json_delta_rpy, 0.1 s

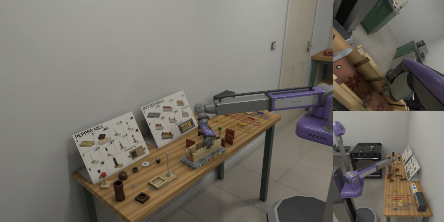R 516 584 952, 4 31 -95, -100 9 -2, 7, tips 15 37 123, 21 59 122, 4 59 123, -8 31 78, -18 32 71. Base. Camera -353 1833 1865, 63 -66 -40, -74 -67 -5

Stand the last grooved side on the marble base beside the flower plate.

{"arm": {"position": {"x": 0.0, "y": 0.0, "z": -2.0}, "grip": 0.00}}
